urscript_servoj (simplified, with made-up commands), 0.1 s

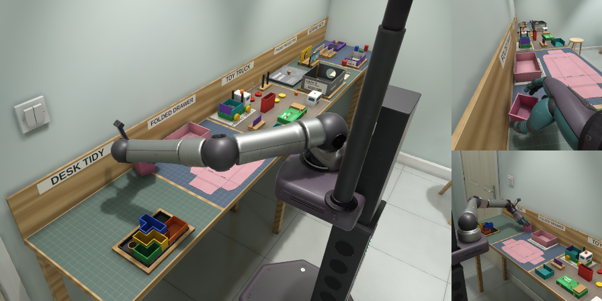R joints -57 89 -67 49 19 74 152, 674 197 76, 59 -24 -78, -37 -93 0, 72, tips 15 3 125, 24 90 126, 6 91 125, -10 40 66, -22 39 59. Torso joints 730. Base. Camera -197 967 916, 44 -68 -58, -82 -57 4
servoj([-0.9866, 1.5567, -1.1616, 0.8495, 0.3360, 1.2878, 2.6610])
rq_move(64)
set_thumb([0.015, 0.003, 0.125])
set_index([0.024, 0.090, 0.126])
set_middle([0.006, 0.091, 0.125])
set_ring([-0.010, 0.040, 0.066])
set_little([-0.022, 0.039, 0.059])
set_torso([0.730])
set_base([0.000, 0.000, 0.0000])

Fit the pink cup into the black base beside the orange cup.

servoj([-0.9786, 1.5849, -1.1519, 0.8342, 0.3415, 1.2784, 2.6828])
rq_move(63)
set_thumb([0.015, 0.004, 0.125])
set_index([0.024, 0.091, 0.126])
set_middle([0.007, 0.090, 0.125])
set_ring([-0.010, 0.041, 0.065])
